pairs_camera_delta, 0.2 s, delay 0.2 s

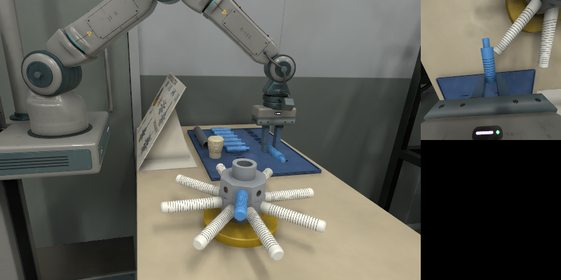R 170 22 806, -5 95 32, -97 3 -22, 23. Base. Camera 391, 4 -94 -33

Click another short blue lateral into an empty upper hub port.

position x=+21 y=+19 z=-53 rotation rx=-1.4 ry=+23.3 rz=+7.9 grip=-22 | base forward=+0 left=+0 turn_left=+0.0
